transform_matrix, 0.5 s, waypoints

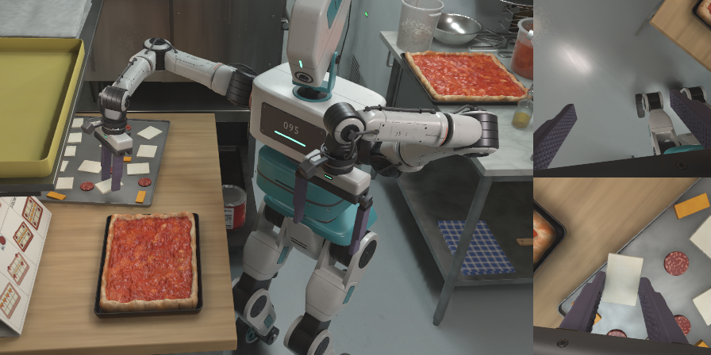R 406 -421 63, 14 -3 -99, -18 -98 0, 46. L 406 287 304, 0 0 -100, 0 -100 0, 128. Base. Camera 1241 739 1114, -65 -48 -59, -63 77 7
right matrix: 0.973 -0.183 0.143 0.406 -0.182 -0.983 -0.026 -0.421 0.145 -0.001 -0.989 0.063; gripper: 0.046
left matrix: 1.000 0.001 0.002 0.406 0.001 -1.000 0.001 0.287 0.002 -0.001 -1.000 0.304; gripper: 0.128
base: 0.000 0.000 0.000

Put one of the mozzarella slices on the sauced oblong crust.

right matrix: 0.933 0.334 0.136 0.524 0.331 -0.942 0.050 -0.253 0.145 -0.001 -0.989 0.076; gripper: 0.045
left matrix: 1.000 0.001 0.001 0.406 0.001 -1.000 0.001 0.287 0.001 -0.001 -1.000 0.303
